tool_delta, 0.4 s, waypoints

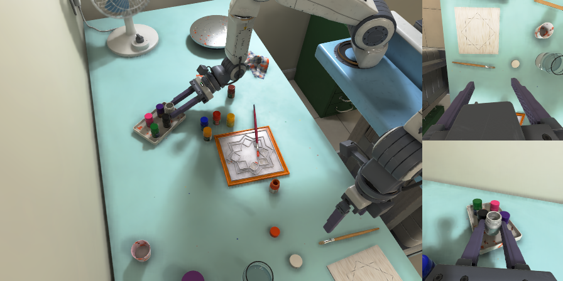R -126 754 690, -82 37 -43, -46 -1 89, 31. L 287 628 267, -1 100 0, -89 0 -45, 78. Camera 793, 0 80 60, 100 0 0

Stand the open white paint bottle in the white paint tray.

R489500504500500500470 L500500500
